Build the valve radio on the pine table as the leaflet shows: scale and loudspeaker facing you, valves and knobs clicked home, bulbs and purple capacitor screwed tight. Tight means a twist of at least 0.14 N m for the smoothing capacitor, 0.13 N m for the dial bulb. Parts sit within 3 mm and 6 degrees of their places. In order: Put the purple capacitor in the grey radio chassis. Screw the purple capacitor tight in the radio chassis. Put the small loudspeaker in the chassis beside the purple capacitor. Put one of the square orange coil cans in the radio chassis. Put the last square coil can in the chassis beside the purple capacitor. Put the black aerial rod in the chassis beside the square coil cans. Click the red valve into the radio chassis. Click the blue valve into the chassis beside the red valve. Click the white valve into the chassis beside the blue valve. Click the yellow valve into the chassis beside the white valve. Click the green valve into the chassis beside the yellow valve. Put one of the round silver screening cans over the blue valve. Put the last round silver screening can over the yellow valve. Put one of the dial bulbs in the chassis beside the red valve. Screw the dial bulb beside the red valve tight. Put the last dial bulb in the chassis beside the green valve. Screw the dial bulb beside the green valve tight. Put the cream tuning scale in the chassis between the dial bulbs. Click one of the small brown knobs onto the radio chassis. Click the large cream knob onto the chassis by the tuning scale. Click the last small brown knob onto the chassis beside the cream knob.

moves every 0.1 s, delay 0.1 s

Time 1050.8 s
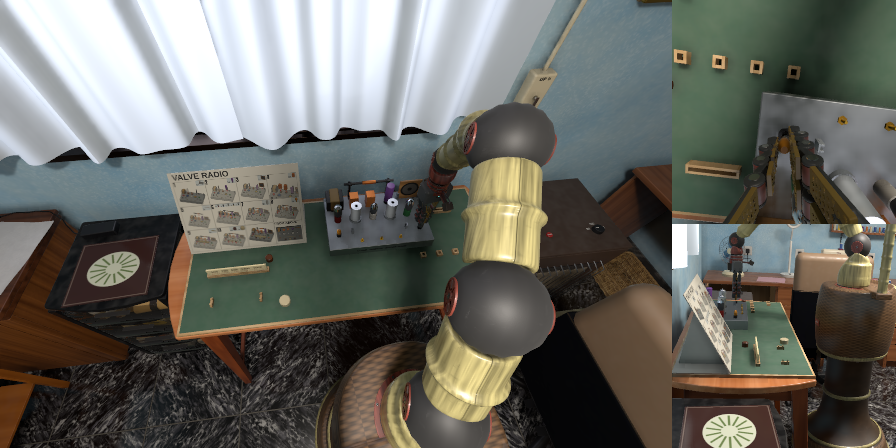C555 R576710404500600500404500471012e559568331

R499502498
R499503498
R500502498501500500500
R500503499
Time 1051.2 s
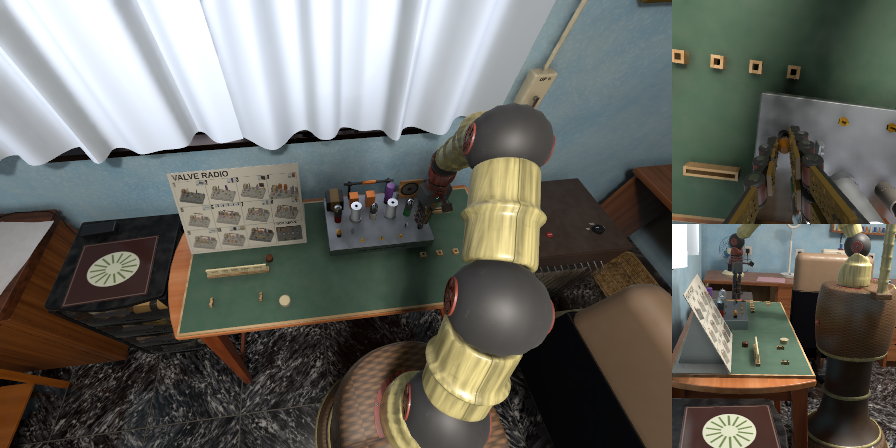C555 R576712404500600500404500471012e560568331

R499505499
hold
R499502499
hold
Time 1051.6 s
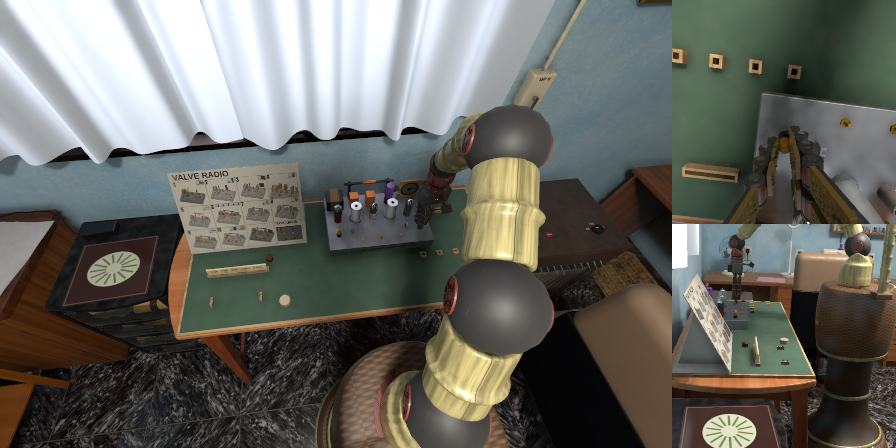C555 R576713404500600500404501471012e560569332

hold
R499502499500521500500
R499502499500542500500
R499502499500553500500
R499502499500554500500
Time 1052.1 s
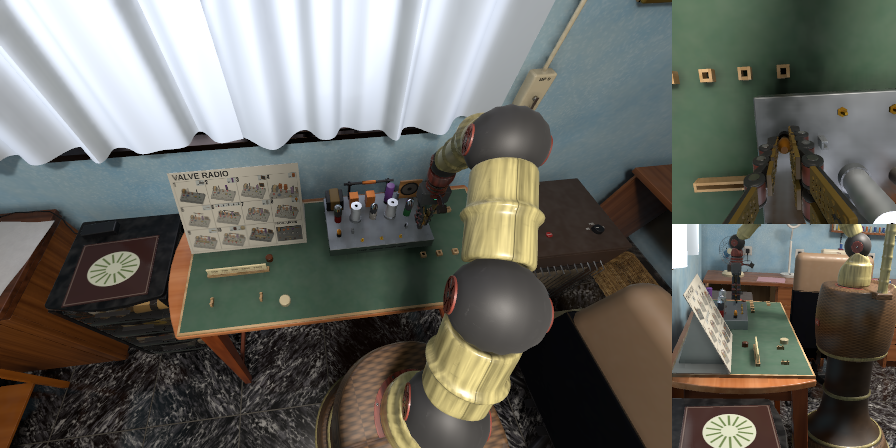C555 R576713404500600500400500498012e560569333

R499502499501554500500
R499502499501554500500
R500502499500554500500
R500502499500555500500
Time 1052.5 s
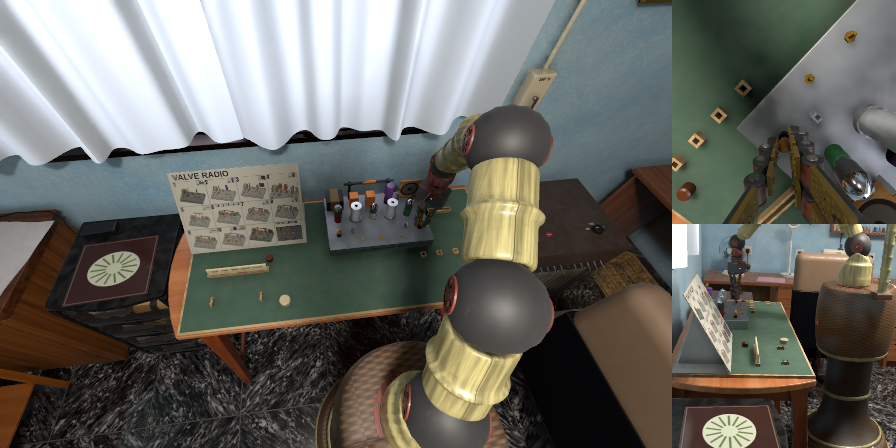C555 R576713404500600500426500567012e560569333

R500502499500555499500
R500502499500554499500
R500502499500554500500
R500502499501554500500
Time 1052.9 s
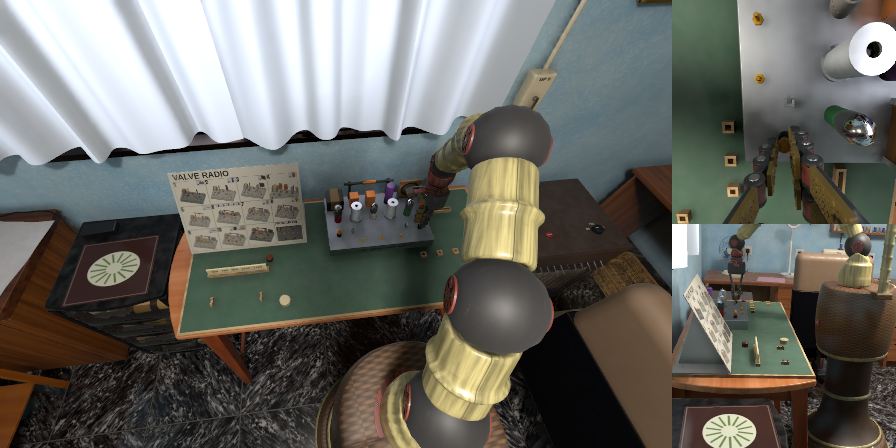C555 R576713404500600500493500600012e560570333

R500502499500554499500
R500502499500554499500
R500501499500554499500
R500501499500554499500
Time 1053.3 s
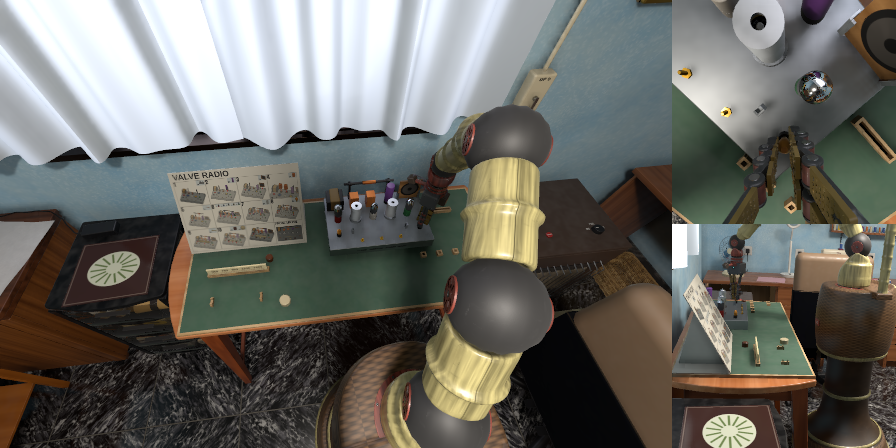C555 R576713404500600500563500577012e560569332

R500501499500554500500
R501501499500551500500
R501501499500533500500
R500501499500514499500
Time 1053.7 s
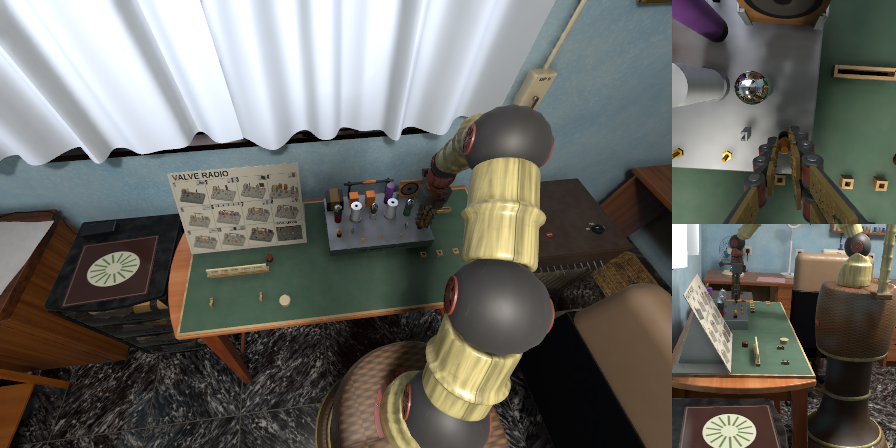C555 R576713404499600501599501514012e560569332

hold
hold
R500501498500500500510
hold
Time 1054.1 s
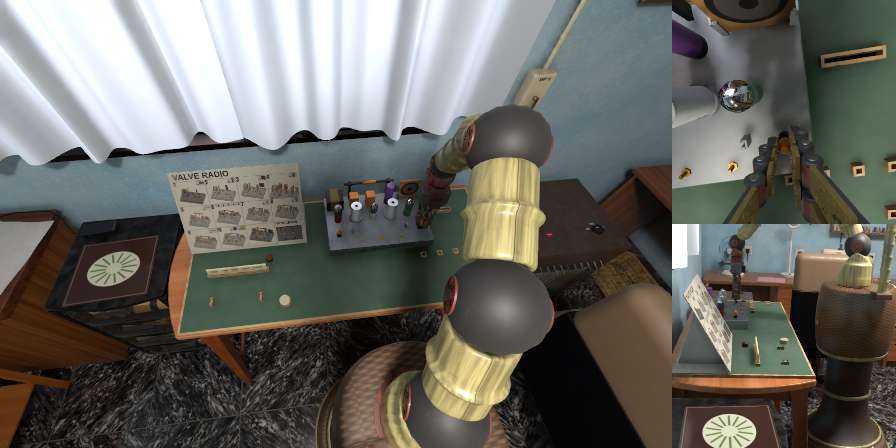C555 R576713404500600501600500502012e560569332

hold
hold
hold
R500499499
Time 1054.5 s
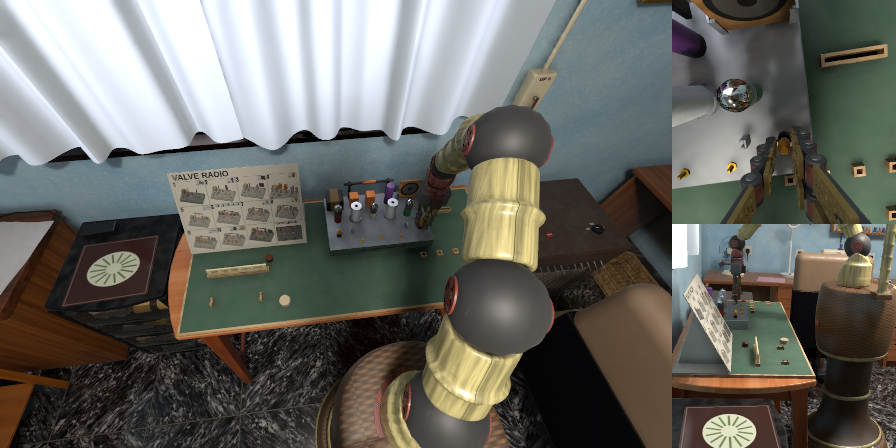C555 R576714404500600500600500502021e560569332

R500498499500496500500
R499497499500477500500
R499498499500456500500
R499498499500444500500
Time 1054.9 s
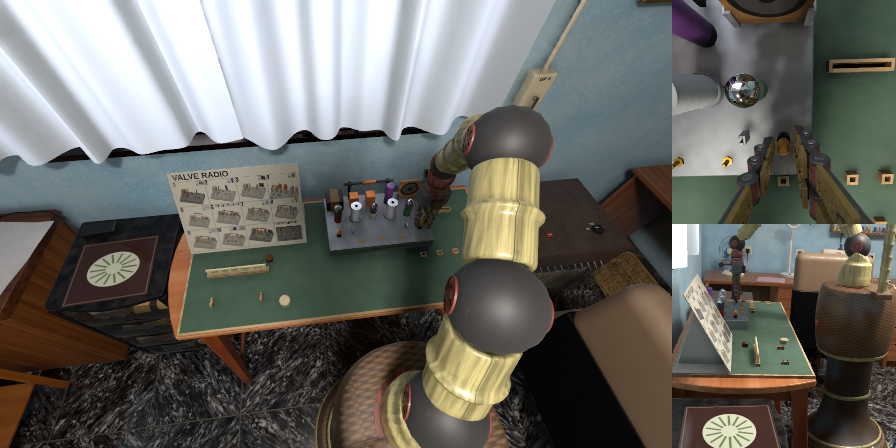C555 R576714404500600500597500523023e560570332

R500498498500442500500
R500498499500441500500
R499498499501441500500
R499498499501442501500
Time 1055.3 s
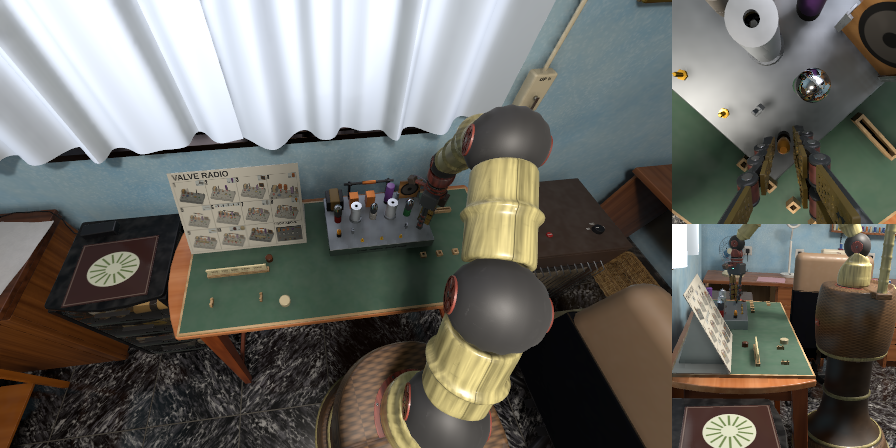C555 R576714404500600500549500587023e560570332

R499498498500442501500
R500498498500442500500
R500499499500441500500
R499498499500441500500
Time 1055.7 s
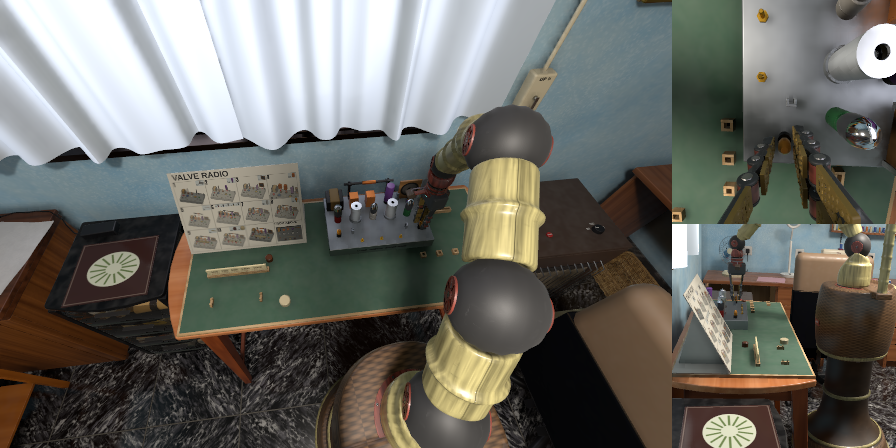C555 R576714404500600500469500595023e560569332

R499498499500442500500
R499498499501442500500
R500499499500441501500
R500498499500441500500
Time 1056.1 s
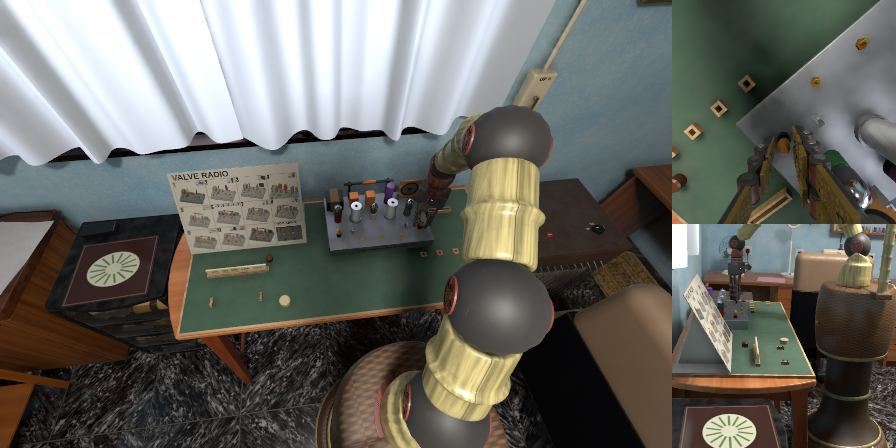C555 R576714404500600500409500541023e560569332

R500498499500442500500
R499498499501442500500
R499498499500442500500
R499498499500441500500
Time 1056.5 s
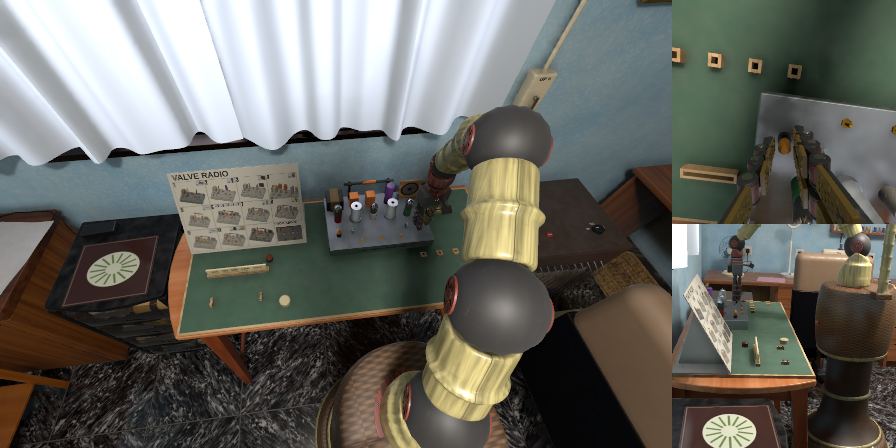C555 R576714404500600500408500461023e560570332

R499498499500441500500
R499499499501442501500
R500498498500442501500
R500498498500441500500
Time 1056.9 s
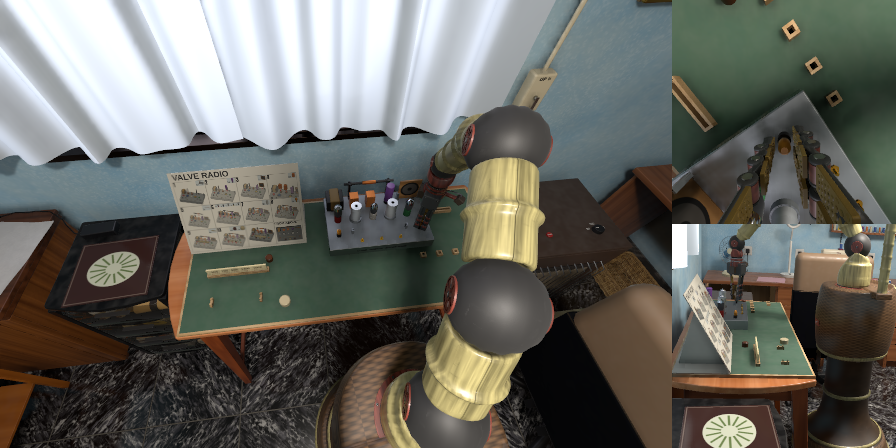C555 R576714404500600500467500406023e560570332

R499498499501441500500
R499499499501442500500
R499498499500446500500
R500498499500464500500
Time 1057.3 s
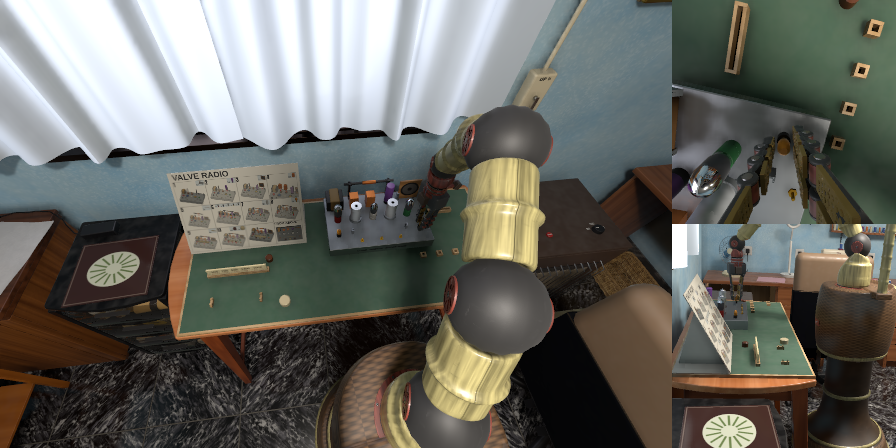C555 R576714404500600500547500412023e560570332

R499498499
hold
R499498499500500500477
hold
hold
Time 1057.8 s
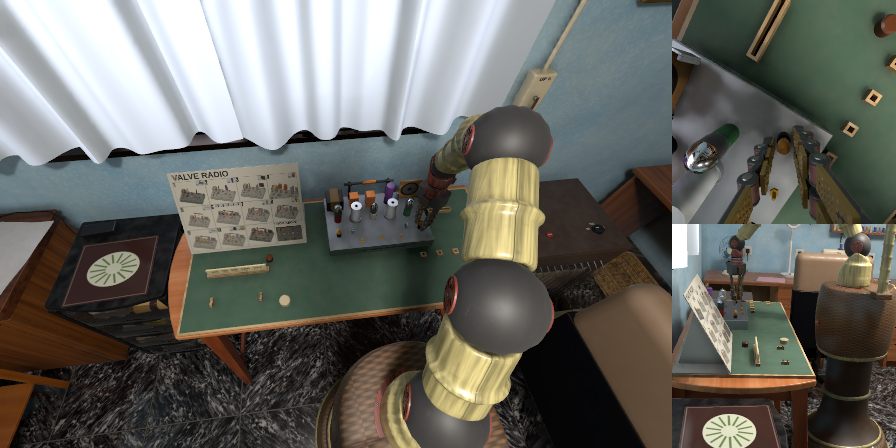C555 R576714404500600500565500424023e560570332

hold
hold
hold
hold
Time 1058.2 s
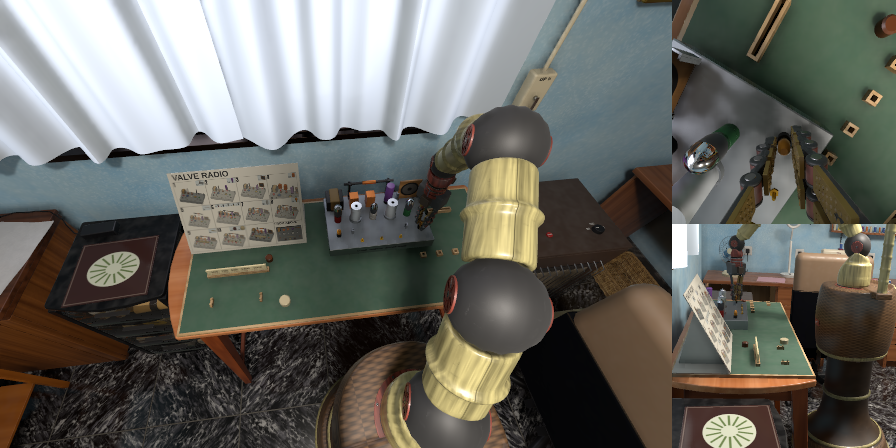C555 R576714404500600500566500424015e560570332

hold
hold
hold
R500498498500504500500
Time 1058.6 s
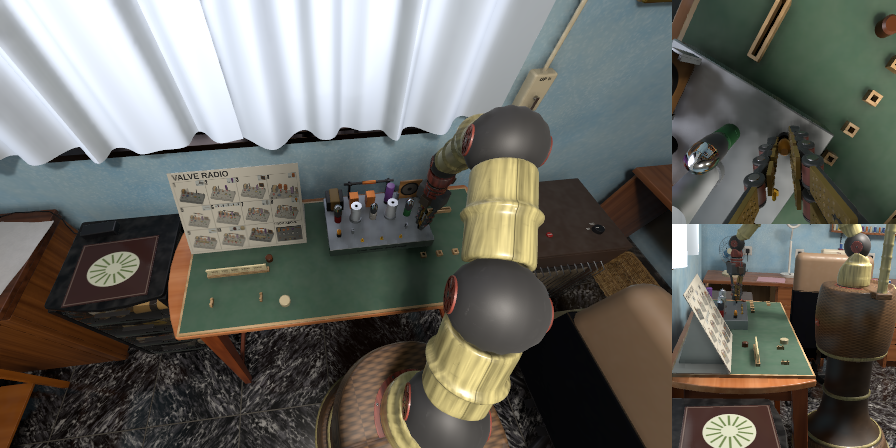C555 R576714404500600500566500424012e560570332

R500498498500523500500
R500498498500544500500
R499498498500556499500
R499498498500559499500
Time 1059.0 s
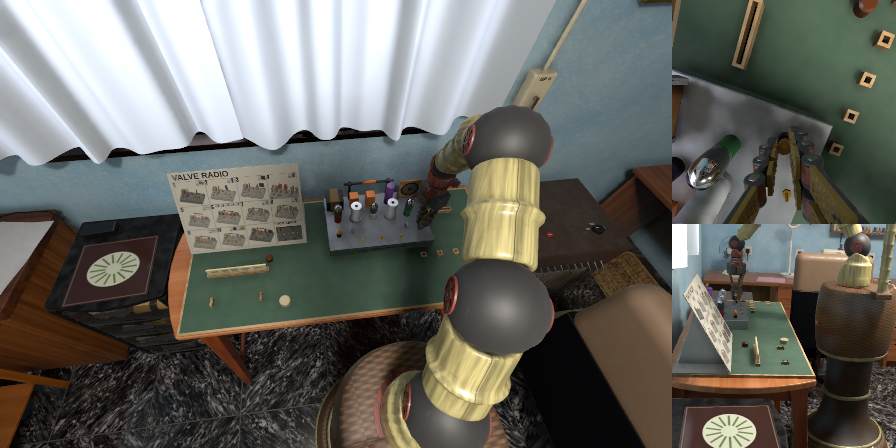C555 R576714404500600500539500408012e560570332

R499498498499559500500
R499498498500559500500
R499498499500558500500
R499497499500558500500
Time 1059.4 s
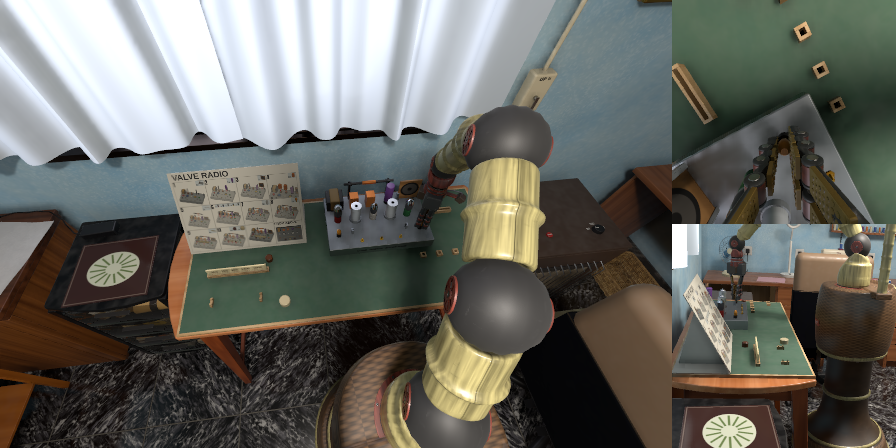C555 R576714404500600500458500409012e560569332

R499497499499559500500
R499497499499559500500
R499497499500558500500
R499497499500558500500
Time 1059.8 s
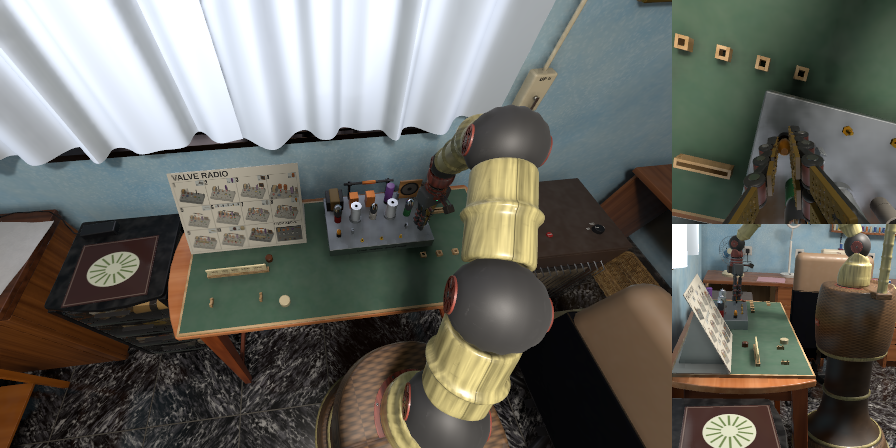C555 R576714403500600500405500469012e560570332

R499497499500559500500
R500497499500559500500
R500497499500559499500
R500497499500558499500
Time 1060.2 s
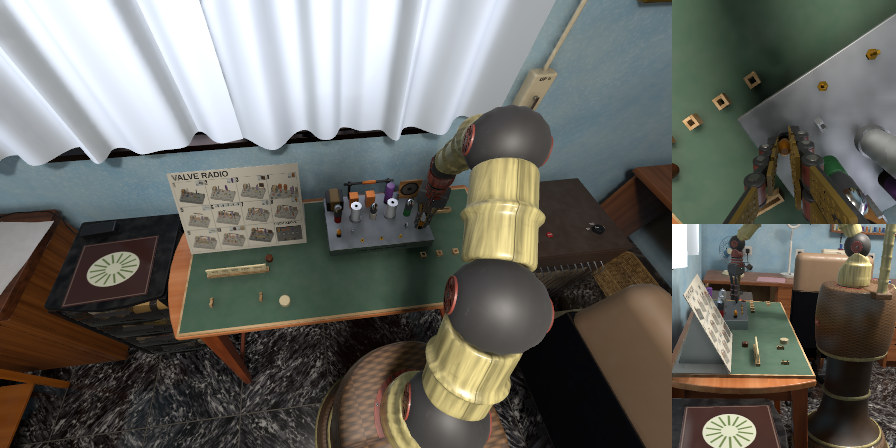C555 R576714403500600500413500550012e560570332

R500497499500558500500
R500497499500559500500
R500497499499559499500
R500497499499558499500
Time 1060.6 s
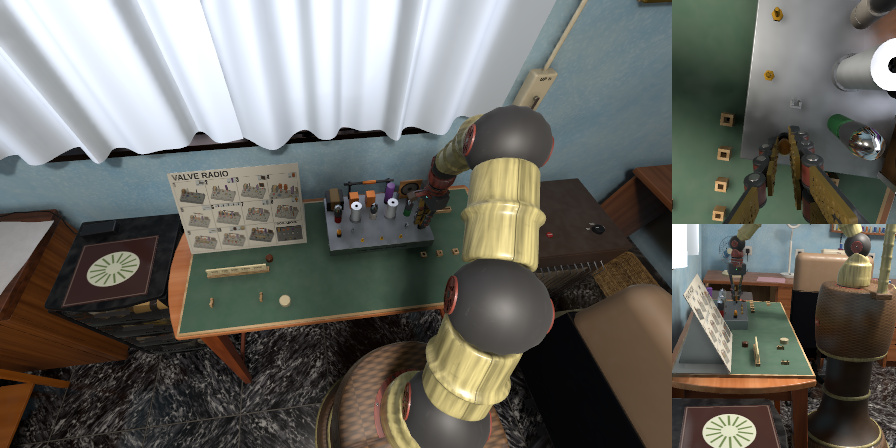C555 R576714403499600500478499598012e560570332

R500497499500558499500
R500497499500558499500
R500497499500559499500
R500496499500559500500
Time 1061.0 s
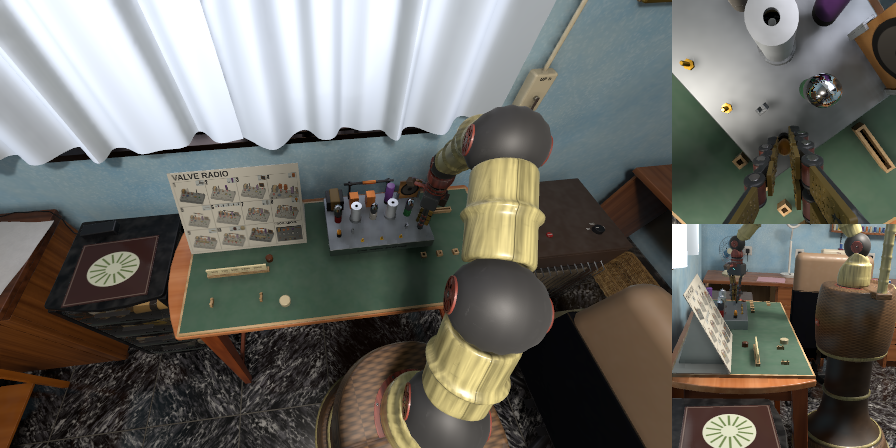C555 R576714404500600500557500582012e560570332

R500496499500558500500
R500496499499554500500
R500496498499535499500
R500496498500515499500
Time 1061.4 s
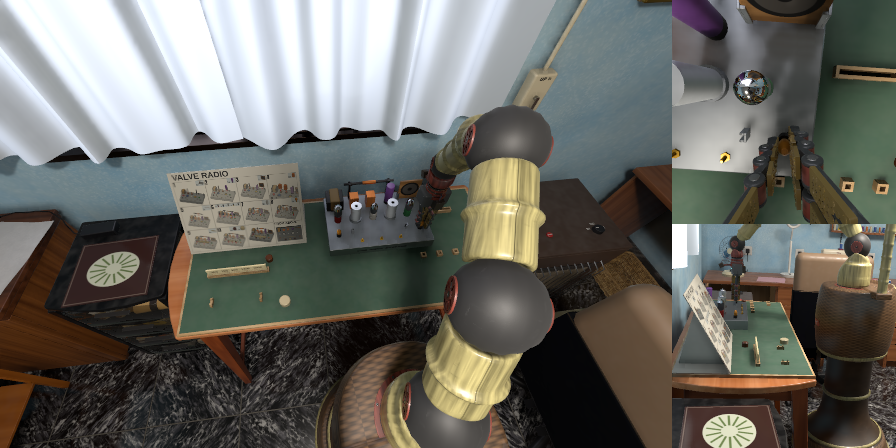C555 R576714404500600501599500515012e560570332

hold
hold
R500496498499499500510
hold
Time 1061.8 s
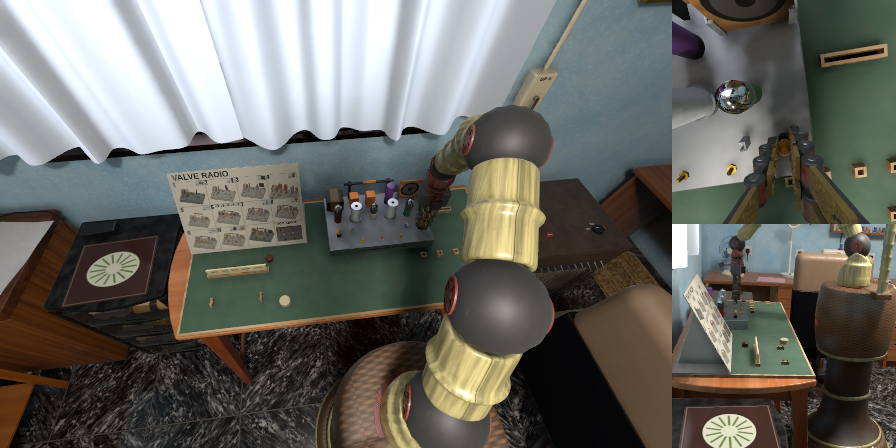C555 R576714403500600501600500501012e560569331

hold
hold
hold
hold
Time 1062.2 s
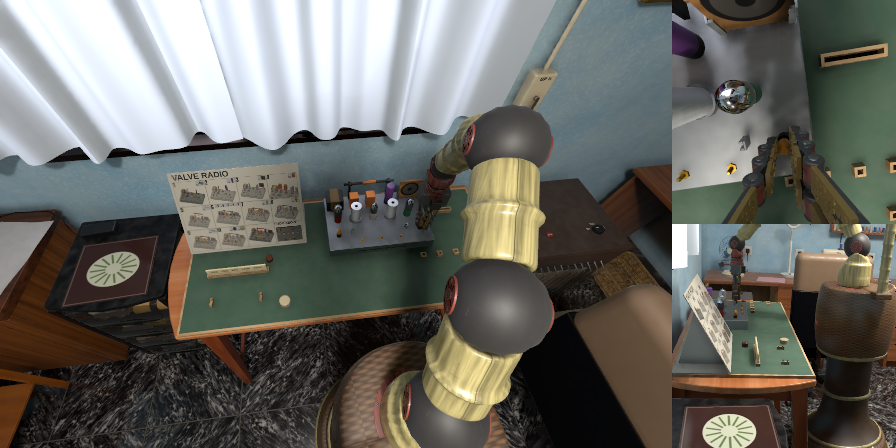C555 R576714403500600500600500501017e560569331

R499500500500496500500
R499499500500477500500
R499499499500456500500
R499498498500444500500
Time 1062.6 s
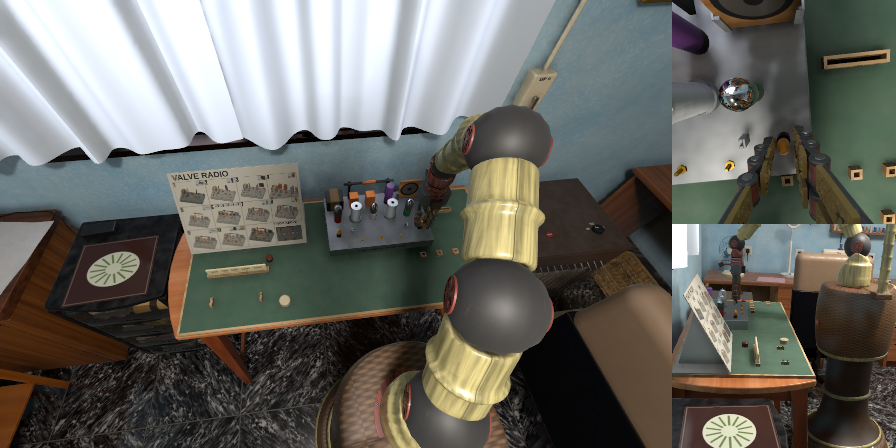C555 R576714404500600500599500514022e560570332

R499498498500441500500
R500498499501441501500
R500498499500441501500
R500498499500442500500
